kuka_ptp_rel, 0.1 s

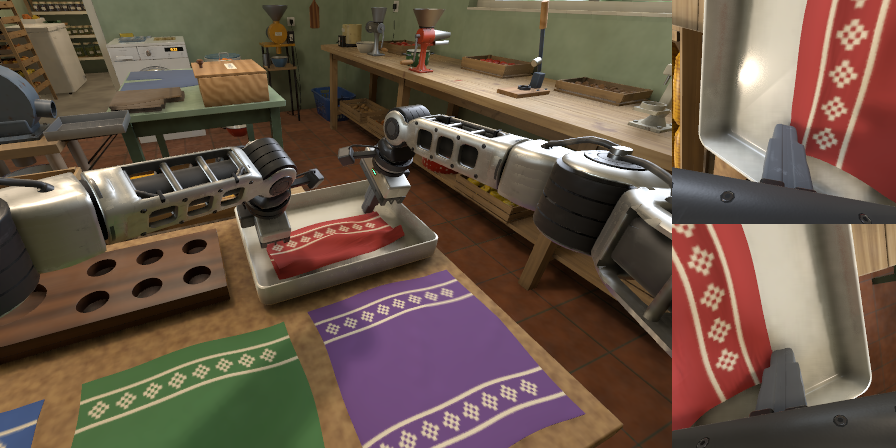R joints 85 22 -87 40 88 -66 -81, 684 -207 801, 35 16 -92, 92 13 37, 0. L joints 88 2 -97 57 63 -72 -17, 629 8 800, 49 9 -86, -85 -16 -50, 0. Torso joints 273. Base. Head -12 35. Camera 125 -18 1164, 80 -17 -57, -21 -98 0

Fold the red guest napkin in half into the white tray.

R: PTP_REL {A1 0.83, A2 1.20, A3 -0.08, A4 2.49, A5 -0.34, A6 -1.29, A7 1.43}
R: GRIP(2.4)
L: PTP_REL {A1 0.67, A2 0.07, A3 0.90, A4 0.32, A5 1.05, A6 -1.22, A7 -0.52}
L: GRIP(2.3)
